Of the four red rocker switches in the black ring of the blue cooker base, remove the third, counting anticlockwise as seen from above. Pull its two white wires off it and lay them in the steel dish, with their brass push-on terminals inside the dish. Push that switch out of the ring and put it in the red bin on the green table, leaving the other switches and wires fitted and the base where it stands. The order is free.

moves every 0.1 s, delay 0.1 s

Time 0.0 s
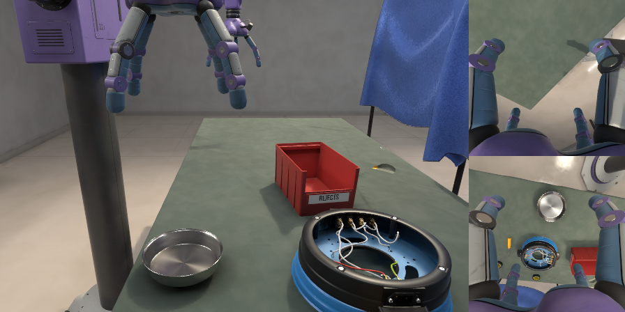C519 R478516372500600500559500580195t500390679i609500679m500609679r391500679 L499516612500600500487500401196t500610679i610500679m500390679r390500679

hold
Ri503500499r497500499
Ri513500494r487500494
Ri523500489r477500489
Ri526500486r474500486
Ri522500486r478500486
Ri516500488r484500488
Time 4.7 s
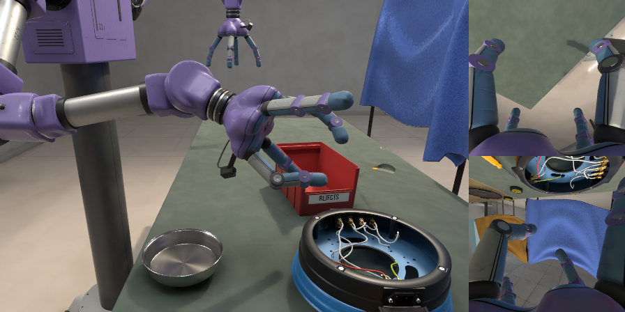C519 R537543371585537463552437557062t500459679i644500659m500541679r356500659 L499516612500600500487500401196t500610679i610500679m500390679r390500679

R534512513506501513500
R534512515505499515500i503500497
R534513515505498517500r497500497
R532514515504496518500
R527514514504495518500
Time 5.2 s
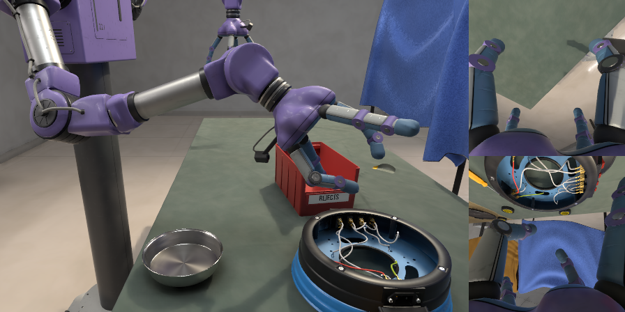C519 R553550377574559467566446552062t500459679i644500660m500541679r356500660 L499516612500600500487500401196t500610679i610500679m500390679r390500679

R521513513503495517500
R516512510503495517500
R511512508503495517500
R508510508502494518500
R504509509502494518500
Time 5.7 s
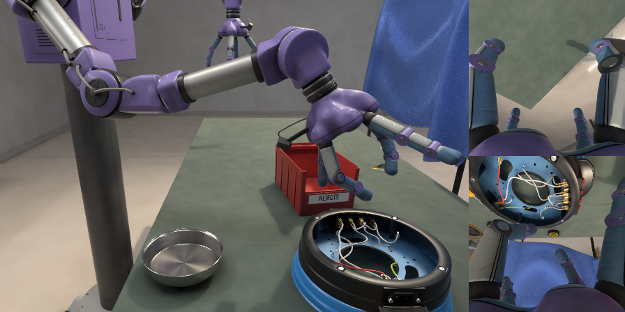C519 R564558384554581478575465557062t500459679i644500660m500541679r356500660 L499516612500600500487500401196t500610679i610500679m500390679r390500679

R499507505502495516500
R495508502502496515500
R493506501502496514500
R493504502502496513500
R491502503502496512500
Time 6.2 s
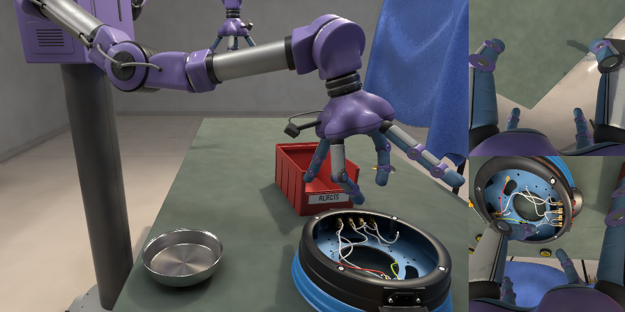C519 R562563387528595486576487564062t500459679i644500660m500541679r356500660 L499516612500600500487500401196t500610679i610500679m500390679r390500679

R492501503502496511500
R495501502
hold
hold
hold
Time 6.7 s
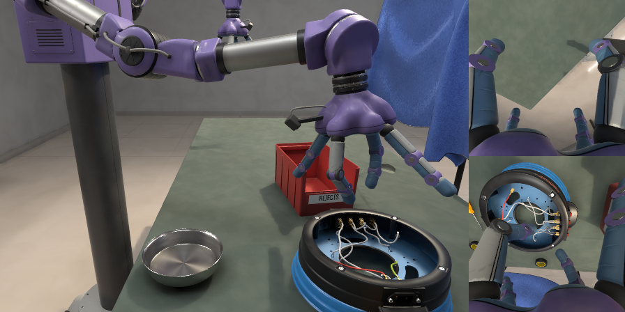C519 R558564388517598490574494567062t500459679i644500660m500541679r356500660 L499516612500600500487500401196t500610679i610500679m500390679r390500679

R501501502499497501500
R501502504498493501500
R501504507498488501500
R500506508497485501500
R500506508497484501500
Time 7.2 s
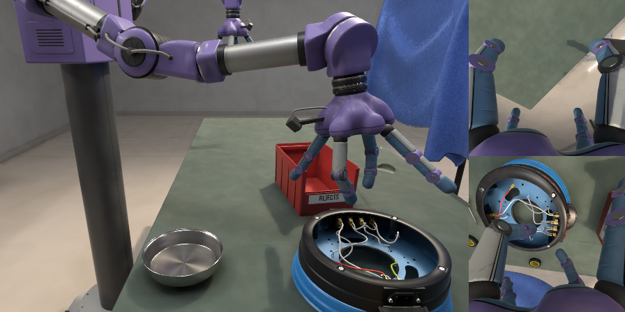C519 R559564390517598489567496574062t500459679i644500660m500541679r356500660 L499516612500600500487500401196t500610679i610500679m500390679r390500679

R500505509497484501500
R500505509497484501500
R501506509497484501500
R501506509497485501500
R500506509497485501500
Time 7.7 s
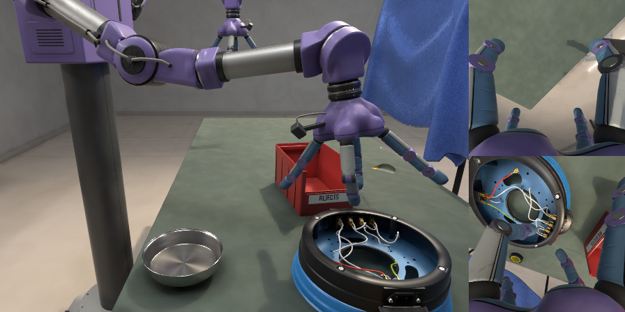C519 R559568395519598489539503592062t500459679i644500660m500541679r356500660 L499516612500600500487500401196t500610679i610500679m500390679r390500679

R500506509497484501500
R501506508497484501500
R501505508497486501500
R500504508498488500500
R500503506498490500500
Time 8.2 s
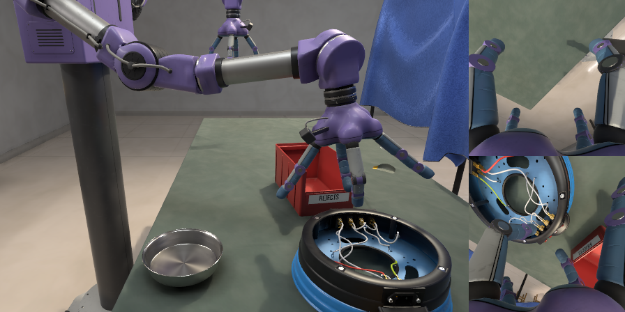C519 R559571399520597489512509599062t500459679i644500660m500541679r356500660 L499516612500600500487500401196t500610679i610500679m500390679r390500679

R500503503499493500500
R501501502
hold
hold
hold
R498507500
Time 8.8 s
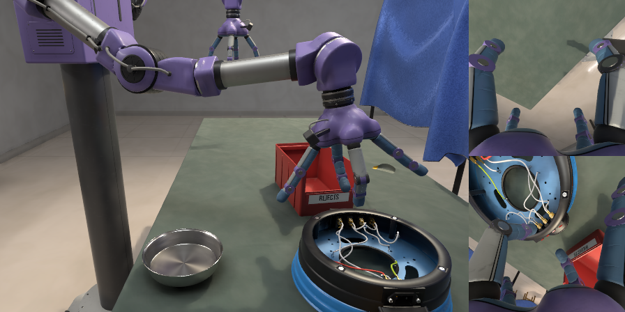C519 R560571401521597490503510599062t500459679i644500660m500541679r356500660 L499516612500600500487500401196t500610679i610500679m500390679r390500679

R497514501
R496519501
R497518501
R498516500
R500511500
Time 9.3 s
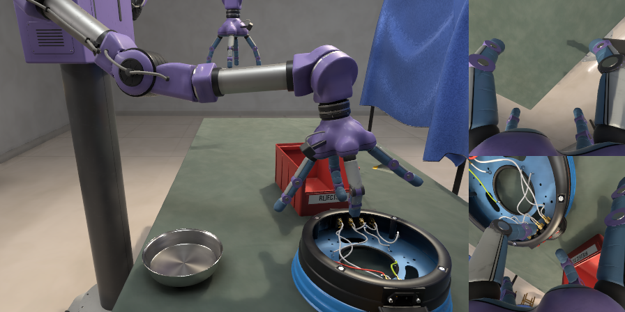C519 R558577401521597490503510599062t500459679i644500660m500541679r356500660 L499516612500600500487500401196t500610679i610500679m500390679r390500679

R500507500
R500504500
R500504499
R500505499
R499505499
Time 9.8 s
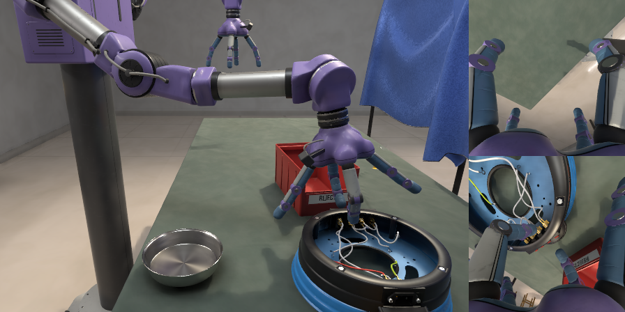C519 R558581401521597489504510599061t500460679i644500660m500541679r356500660 L499516612500600500487500401196t500610679i610500679m500390679r390500679

R499506499t500498501
R499506498t500497501
hold
hold
R499503499t500496502
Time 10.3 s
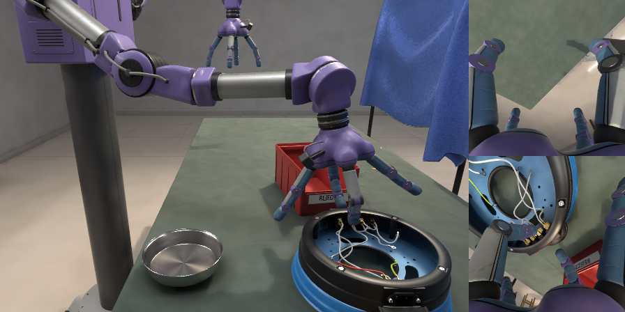C519 R558582400521597489504511599060t500461678i644500660m500541679r356500660 L499516612500600500487500401196t500610679i610500679m500390679r390500679

R499497499
R500489500t500502501i502500498m500495500r498500498
R500478500t500502499m500497499
R500470500t500511496i499500500m500486495r500500499
R500479500t500505500i503500497m500496500r497500497
